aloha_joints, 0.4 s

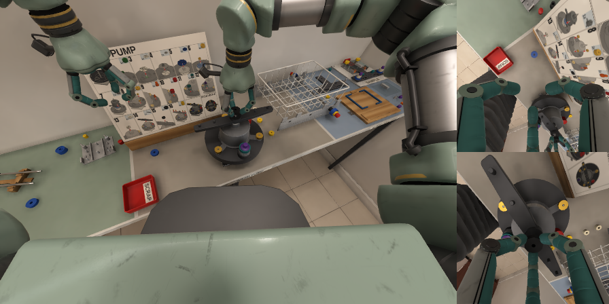R joints 111 18 -102 98 -102 98 -92, 473 -39 214, 0 0 -100, 75 -66 0, 25, tips 0 -20 146, 18 10 146, -18 11 146. L joints 116 53 -94 107 -114 126 30, 441 280 291, 0 -1 -100, 95 31 -1, 44, tips 0 30 132, 26 -15 132, -26 -15 132. Torso joints 397. Base. Camera 96 -1 557, 53 -2 -85, -4 -100 0
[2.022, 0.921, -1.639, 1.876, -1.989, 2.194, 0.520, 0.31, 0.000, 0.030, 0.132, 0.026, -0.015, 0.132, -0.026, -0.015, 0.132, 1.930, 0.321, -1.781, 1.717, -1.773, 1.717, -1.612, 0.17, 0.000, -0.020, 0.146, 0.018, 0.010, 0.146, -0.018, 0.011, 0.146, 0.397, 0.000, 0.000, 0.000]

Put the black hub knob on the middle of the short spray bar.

[2.022, 0.921, -1.639, 1.876, -1.989, 2.194, 0.520, 0.31, 0.000, 0.030, 0.132, 0.026, -0.015, 0.133, -0.026, -0.015, 0.132, 1.923, 0.321, -1.784, 1.720, -1.779, 1.710, -1.606, 0.07, 0.000, -0.008, 0.140, 0.002, 0.001, 0.137, -0.002, 0.003, 0.139, 0.397, 0.000, 0.000, 0.000]
